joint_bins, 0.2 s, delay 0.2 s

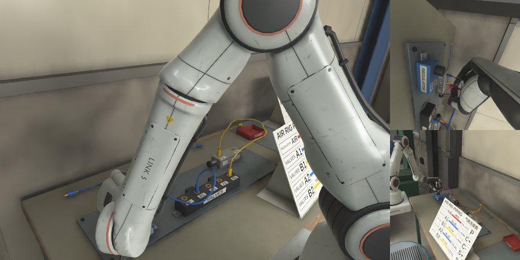R joints -43 29 130 102 -74 -73, 544 112 120, 30 -82 -49, 94 34 1, 0, tips 26 52 153, 26 80 155, 8 57 91, -15 61 80, -31 59 73. Torso joints 578. Base. Camera 3 441 627, 66 -63 -42, -67 -74 5

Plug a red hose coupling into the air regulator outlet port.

128 134 127 126 126 135 0 128 128 128 128 128 128 128 128 128 128 128 128 128 128 128 128 128 128 128
